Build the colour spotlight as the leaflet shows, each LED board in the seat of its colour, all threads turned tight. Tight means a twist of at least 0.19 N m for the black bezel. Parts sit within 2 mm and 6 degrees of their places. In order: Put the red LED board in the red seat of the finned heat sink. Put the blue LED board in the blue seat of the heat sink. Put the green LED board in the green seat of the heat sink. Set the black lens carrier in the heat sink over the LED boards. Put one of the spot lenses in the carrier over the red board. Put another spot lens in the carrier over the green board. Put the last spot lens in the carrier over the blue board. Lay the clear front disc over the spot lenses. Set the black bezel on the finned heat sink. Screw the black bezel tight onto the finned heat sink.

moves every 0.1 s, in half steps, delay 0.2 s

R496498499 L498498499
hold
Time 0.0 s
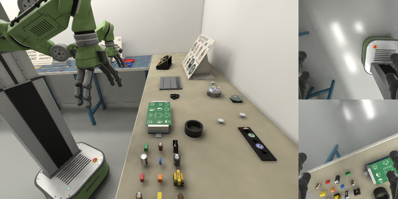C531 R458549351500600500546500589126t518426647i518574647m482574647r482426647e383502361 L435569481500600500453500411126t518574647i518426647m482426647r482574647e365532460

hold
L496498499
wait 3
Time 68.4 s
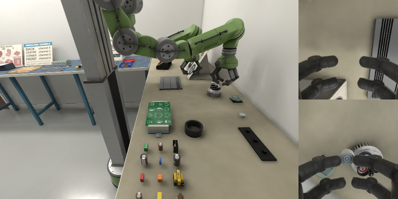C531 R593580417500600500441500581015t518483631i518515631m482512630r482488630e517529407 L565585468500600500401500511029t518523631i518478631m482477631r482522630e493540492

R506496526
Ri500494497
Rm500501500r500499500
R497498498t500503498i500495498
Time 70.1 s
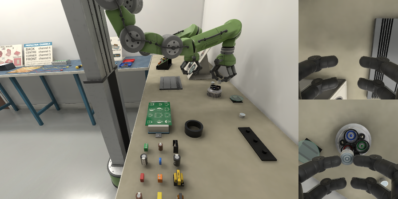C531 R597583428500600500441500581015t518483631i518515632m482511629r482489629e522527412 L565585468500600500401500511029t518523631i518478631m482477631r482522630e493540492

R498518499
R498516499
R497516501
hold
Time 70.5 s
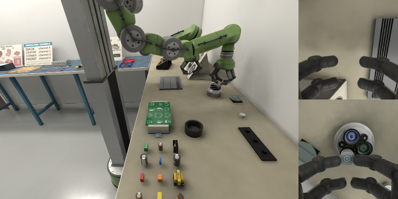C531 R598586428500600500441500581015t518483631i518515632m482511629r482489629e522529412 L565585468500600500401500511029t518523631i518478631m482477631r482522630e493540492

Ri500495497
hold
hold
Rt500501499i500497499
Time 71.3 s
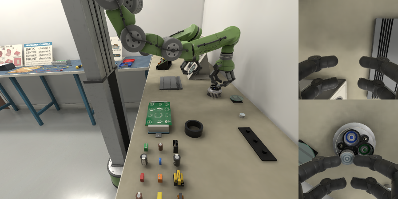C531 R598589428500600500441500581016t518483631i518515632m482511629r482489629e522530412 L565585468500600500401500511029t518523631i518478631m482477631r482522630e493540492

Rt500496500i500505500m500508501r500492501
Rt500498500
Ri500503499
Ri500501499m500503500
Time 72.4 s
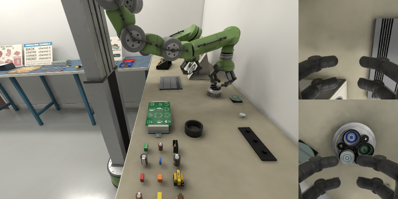C531 R598589428500600500441500581025t518479631i518520631m482520630r482480631e522530412 L565585468500600500401500511029t518523631i518478631m482477631r482522630e493540492

R502482433i500501500m500501500 L579510498
R503486415 L589512498
R502486405 L593512496
R501484399 L590510496
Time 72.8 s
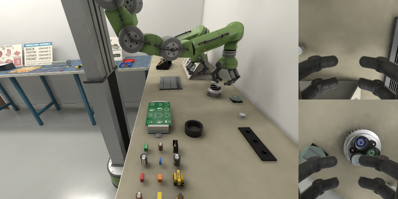C531 R598584422501600500441500581029t518478630i518523631m482523630r482478631e521529408 L575586468499600500401499511029t518523631i518478631m482477631r482522630e505539490

R500484398 L582508498
R500484401 L563506500
R499486402 L544504499
R500486405497500501500 L522502500
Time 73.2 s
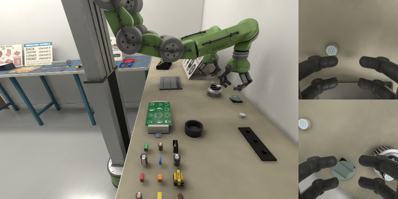C531 R599581399501600501441500581029t518477630i518523631m482523630r482477631e521528399 L596590467499600500401499511029t518523631i518478631m482477631r482522630e522534486

R501486411 L506498502
R500488430
R500490451 L497498501
R498494474
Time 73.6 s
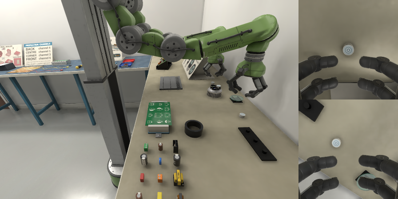C531 R599578379500600500441500581029t518477630i518523631m482523630r482477631e523525391 L603590467499600500401499511029t518523631i518478631m482477631r482522630e528531486

hold
hold
hold
hold
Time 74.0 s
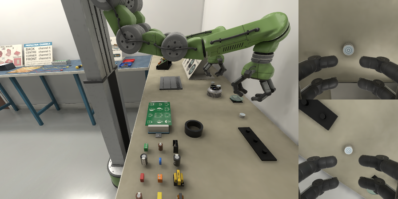C531 R599577372500600500441500581029t518477630i518523631m482523630r482477631e524524388 L603590467500600500401500511029t518523631i518478631m482477631r482522630e527532486

hold
R498496503
hold
hold
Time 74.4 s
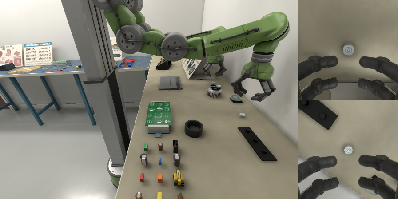C531 R599577372500600500441500581029t518477630i518523631m482523630r482477631e524524388 L603590467500600500401500511029t518523631i518478631m482477631r482522630e527532486

hold
L497516501
L498534499
L497540501
L497532501
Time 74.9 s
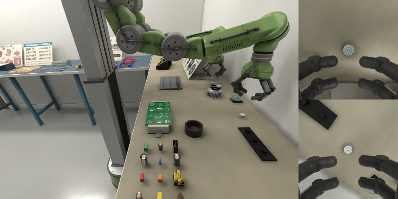C531 R599577372500600500441500581029t518477630i518523631m482523630r482477631e524524388 L603591467500600500401500511029t518523631i518478631m482477631r482522630e527532486

L499526502
L497522501
L497512501
hold
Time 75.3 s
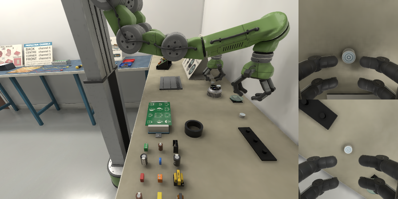C531 R599577372500600500441500581029t518477630i518523631m482523630r482477631e524524388 L603599467500600500401500511029t518523631i518478631m482477631r482522630e528534485

hold
Lt500496500i500503500m500503500r500497500
Lt500494500i500505500m500505500r500495500
Lm500505500
Li500505500m500505500r500495500
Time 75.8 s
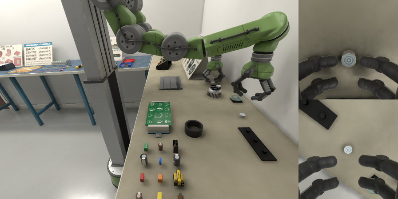C531 R599577372500600500441500581029t518477630i518523631m482523630r482477631e524524388 L603601467500600500401500511028t518522631i518478631m482478631r482522630e528534485

Lt500498500i500505500m500505500r500495500
Lt500498500i500505500m500505500r500495500
Lt500497500i500503500
Lt500500499i500502499m500502499r500499499
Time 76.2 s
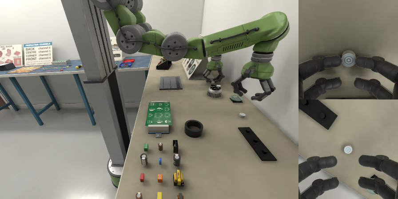C531 R599577372500600500441500581029t518477630i518523631m482523630r482477631e524524388 L603601467500600500401500511017t518517631i518484631m482483631r482516630e528534485

Lt500498498i500505497m500503498r500497498
hold
Lt500495498i500508497m500505498r500495498
Lm500505498r500495499
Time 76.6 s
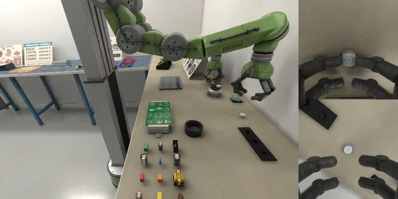C531 R599577372500600500441500581029t518477630i518523631m482523630r482477631e524524388 L603601467500600500401500511016t518517631i518485631m482487630r482513630e528534485

Lt500494497i500509496m500505498r500495498
Lt500493497i500510495m500504498
Lt500494497i500509495m500502499
L497496501t500495498i500508497m500499501r500501501
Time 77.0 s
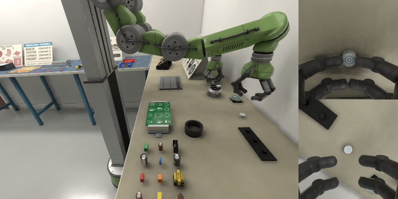C531 R599577372500600500441500581029t518477630i518523631m482523630r482477631e524524388 L603601467500600500401500511015t518517631i518485631m482492628r482508628e528534485

L497484501t500496498i500506497m500498501r500502501e503500499
Re503492499 L497468498t500497499i500505498m500497502r500503502e502500497
L491460484i500504498m500497502r500503502
L484458467t500498498m500497501r500503501
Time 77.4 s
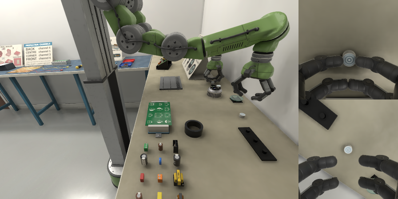C531 R599577372500600500441500581029t518477630i518523631m482523630r482477631e524524388 L603600466500600500401500511015t518517631i518485631m482492628r482508628e527534486

L474458446t500498499i500503499
L468454430m500498501r500502501
L466454423t500498499i500503498m500499500r500501500
L466454423t500497498i500505498m500501500r500499500
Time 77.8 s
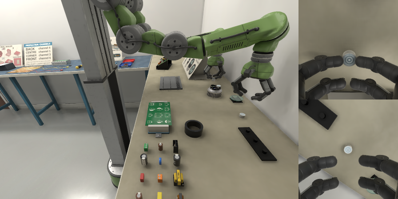C531 R599577372500600500441500581029t518477630i518523631m482523630r482477631e524523388 L600591460500600500401500511015t518517631i518485631m482489629r482511629e526533483

L466458426i500505497
L468464430t500496498i500506497m500502499r500498499
L474476443m500502499r500498499
L479488459
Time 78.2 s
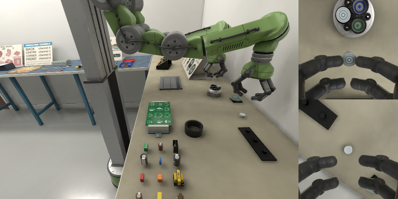C531 R599577372500600500441500581029t518477630i518523631m482523630r482477631e524523388 L593582443500600500401500511015t518517631i518485631m482489629r482511629e523529476

L489496478
L495496494
hold
Lt500497498i500505497m500499500r500501500
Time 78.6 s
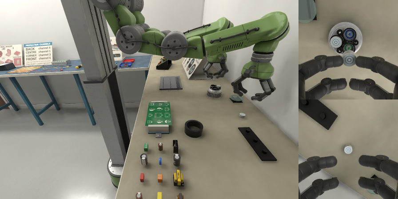C531 R599577372500600500441500581029t518477630i518523631m482523630r482477631e524523388 L589579434500600500401500511015t518517631i518485631m482491629r482509629e522527472

L498502503
L499518502i500505498
L499534502
L498534503i500505497
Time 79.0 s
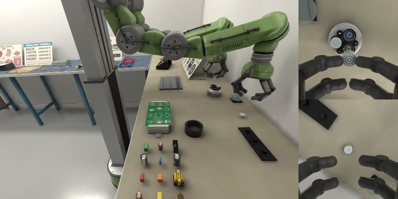C531 R599577372500600500441500581029t518477630i518523631m482523630r482477631e524523388 L589579434500600500401500511015t518517631i518485631m482490629r482510629e522527472

L498528503t500496498i500506497m500501500r500499500
L498524503
L499520502
L498512503
